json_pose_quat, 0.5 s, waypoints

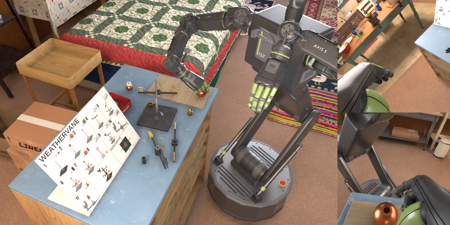R 244 -267 70, -44 -13 -89, -29 96 1, 56, tips 15 -2 125, 15 95 126, 6 44 74, -10 40 66, -22 39 60. L 383 179 390, 0 0 -100, -95 -31 0, 96, tips 15 12 123, 21 -106 124, 4 -106 125, -13 -107 122, -28 -104 102. Base. Camera 1077 639 1059, -42 -59 -69, -81 58 -1
{"right": {"position": [0.244, -0.267, 0.070], "rotation": [0.235, 0.145, -0.961, 0.031], "gripper": 0.056, "thumb": [0.015, -0.002, 0.125], "index": [0.015, 0.095, 0.126], "middle": [0.006, 0.044, 0.074], "ring": [-0.010, 0.040, 0.066], "little": [-0.022, 0.039, 0.060]}, "left": {"position": [0.383, 0.179, 0.390], "rotation": [0.000, 0.810, -0.586, 0.000], "gripper": 0.096, "thumb": [0.015, 0.012, 0.123], "index": [0.021, -0.106, 0.124], "middle": [0.004, -0.106, 0.125], "ring": [-0.013, -0.107, 0.122], "little": [-0.028, -0.104, 0.102]}, "base": [0.000, 0.000, 0.000]}

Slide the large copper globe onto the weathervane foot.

{"right": {"position": [0.239, -0.266, 0.054], "gripper": 0.051, "thumb": [0.015, 0.002, 0.125], "index": [0.015, 0.092, 0.126], "ring": [-0.010, 0.040, 0.067], "little": [-0.021, 0.039, 0.060]}}
